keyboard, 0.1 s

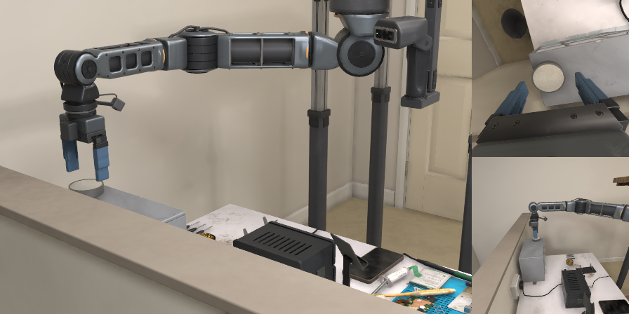R -333 445 1310, 0 100 0, 76 0 -65, 94. Camera 719, -1 31 95, 100 2 0

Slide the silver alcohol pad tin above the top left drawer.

> a1 f8 w1
